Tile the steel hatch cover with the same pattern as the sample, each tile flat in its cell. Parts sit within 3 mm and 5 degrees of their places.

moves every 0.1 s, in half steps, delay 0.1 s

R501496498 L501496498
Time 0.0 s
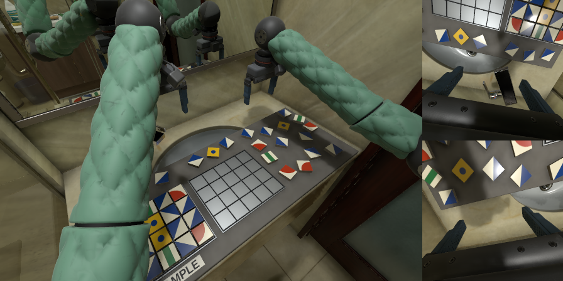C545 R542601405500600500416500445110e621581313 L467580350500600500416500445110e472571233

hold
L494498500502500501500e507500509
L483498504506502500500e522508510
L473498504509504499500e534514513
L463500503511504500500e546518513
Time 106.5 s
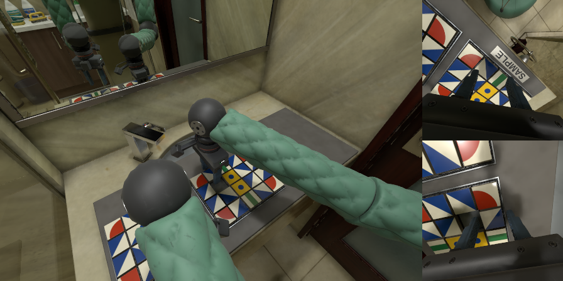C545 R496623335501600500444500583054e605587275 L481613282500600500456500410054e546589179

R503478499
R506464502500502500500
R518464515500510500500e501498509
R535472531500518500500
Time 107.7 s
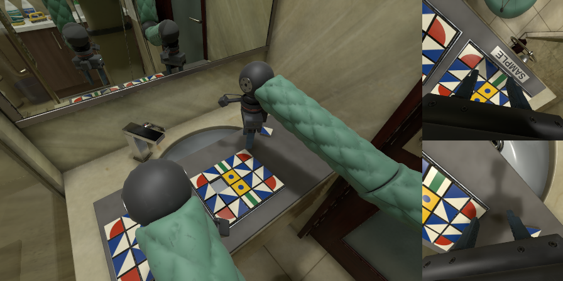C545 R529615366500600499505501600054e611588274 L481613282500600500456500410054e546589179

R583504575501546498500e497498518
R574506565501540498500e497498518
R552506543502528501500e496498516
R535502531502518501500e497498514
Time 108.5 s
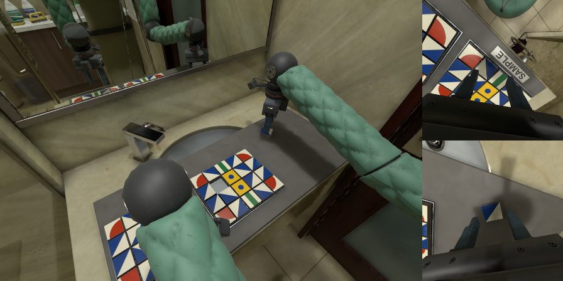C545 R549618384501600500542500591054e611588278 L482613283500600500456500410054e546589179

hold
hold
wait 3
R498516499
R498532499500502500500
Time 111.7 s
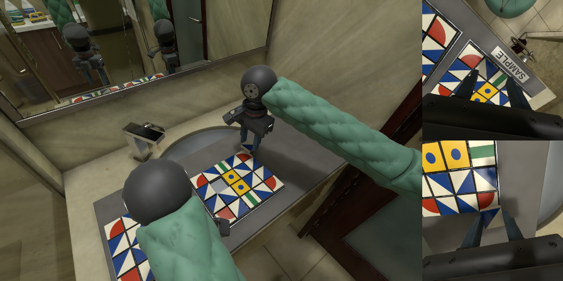C545 R526615356500600500425500567039e629588290 L482613283500600500456500410054e546589179

R460496448500434500500
R462496449500436500500e504490546
R461498451499436502500e501488548
R461500451499436502500e495488545
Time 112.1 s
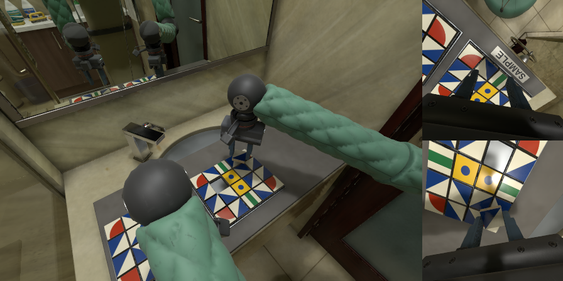C545 R517615344500600501402500522039e631586298 L481613282500600500456500410054e546589179

R459498450498436499500
R460500448498434499500
R462500449499436502500
R465502452499440502500
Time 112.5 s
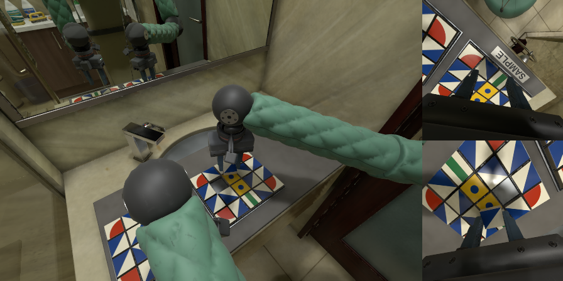C545 R508616333500600500404500473039e629583307 L481613283500600500456500410054e546589179

R468500460500450500500
R477502470500462500500
R486500482499476502500
R495498490
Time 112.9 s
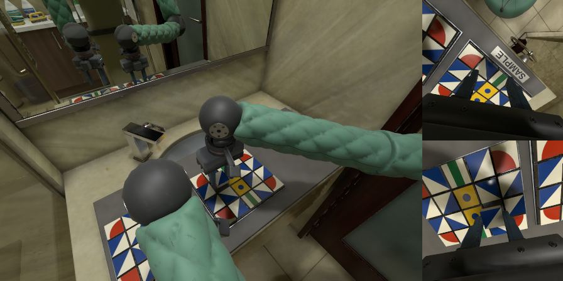C545 R503617327500600501415500447039e627582311 L481613282500600500456500410054e546589179

R500496496500498500500
hold
R502496501500500500500
R502500501
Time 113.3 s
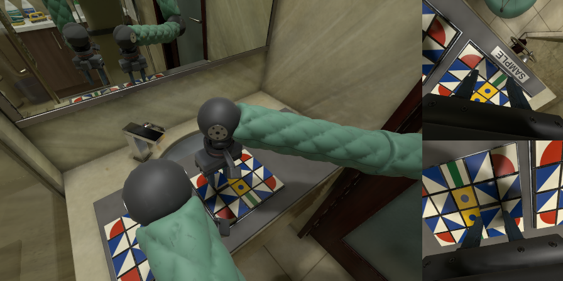C545 R502617326500600500417500445039e626581312 L481613282500600500456500410054e546589179

R502512501
R504522500
R504520500
R503512499
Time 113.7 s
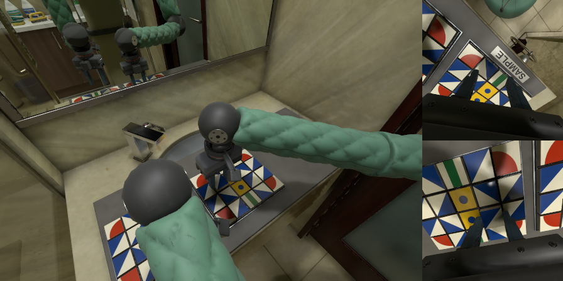C545 R503620326500600500417500445039e627582311 L481613282500600500456500410054e546589179

hold
R503498499500500500515
hold
hold
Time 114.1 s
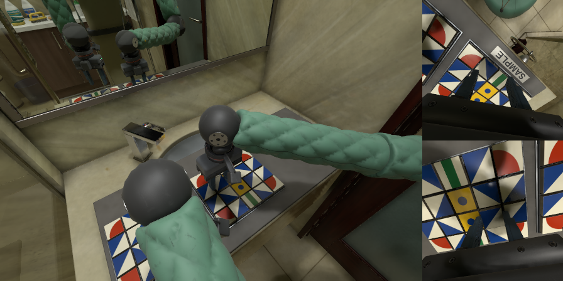C545 R503622326500600500417500445049e627582311 L481613282500600500456500410054e546589179

hold
R501496498
R501480498e495494513
R504462500
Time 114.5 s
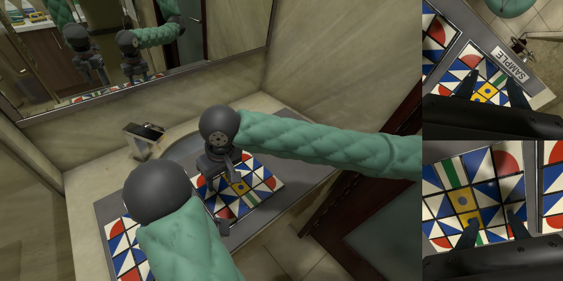C545 R503621326500600500417500445054e627582311 L481613282500600500456500410054e546589179

R513456505500510500500
R527458508500524500500
R544460515500540500500
R556466517500550500500
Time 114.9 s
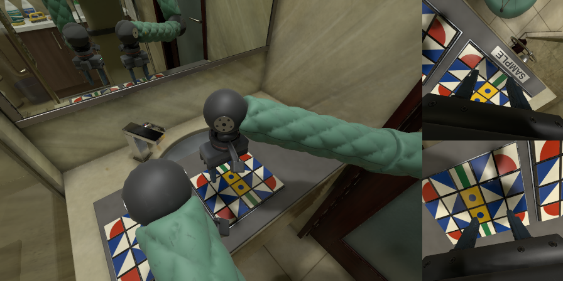C545 R508611329500600500408500460054e630582310 L481613283500600500456500410054e546589179

R563472520500556500500
R569480522500562500500
R569488522500562500500
R566494523501562498500
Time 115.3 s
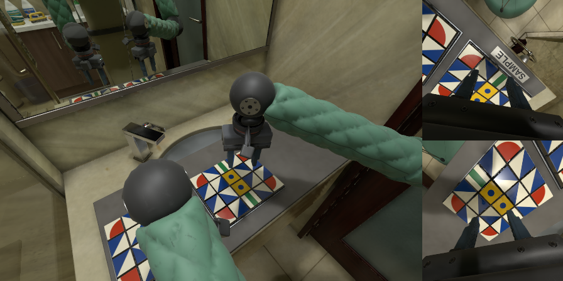C545 R520607333499600500400499498054e636585301 L482613282500600500456500410054e546589179

R562500522501558498500
R555504519501550498500e523508457
R538504512501536498500e514504473
R525502507502522501500
